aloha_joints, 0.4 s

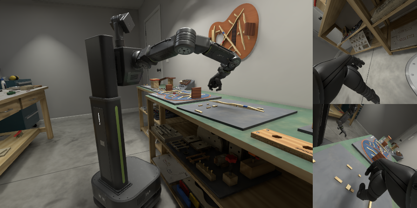R joints 51 109 -73 84 143 -77 -103, 283 -560 891, 0 0 -100, 39 92 0, 13, tips 14 21 91, 14 58 92, 5 36 63, -8 34 56, -18 33 51. L joints 8 43 -112 78 135 69 -31, 128 288 436, 6 5 -100, -98 -21 -7, 81, tips 13 10 103, 18 -89 104, 3 -90 105, -11 -90 102, -24 -88 86. Torso joints 640. Base. Camera -663 -886 1035, 75 62 -22, 63 -77 -5
[0.134, 0.755, -1.955, 1.364, 2.353, 1.197, -0.544, 1.00, 0.013, 0.010, 0.103, 0.018, -0.089, 0.104, 0.003, -0.090, 0.105, -0.011, -0.090, 0.102, -0.024, -0.088, 0.086, 0.890, 1.908, -1.276, 1.473, 2.496, -1.336, -1.805, 0.17, 0.014, 0.021, 0.091, 0.014, 0.058, 0.092, 0.005, 0.036, 0.063, -0.008, 0.034, 0.056, -0.018, 0.033, 0.051, 0.640, 0.000, 0.000, 0.000]

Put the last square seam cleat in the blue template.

[0.134, 0.755, -1.955, 1.364, 2.353, 1.197, -0.543, 1.00, 0.013, 0.010, 0.103, 0.018, -0.089, 0.104, 0.003, -0.090, 0.105, -0.011, -0.090, 0.102, -0.024, -0.088, 0.086, 0.875, 1.822, -1.433, 1.418, 2.539, -1.210, -1.930, 0.16, 0.014, 0.022, 0.090, 0.014, 0.057, 0.092, 0.005, 0.036, 0.062, -0.008, 0.034, 0.056, -0.018, 0.033, 0.050, 0.640, 0.000, 0.000, 0.000]
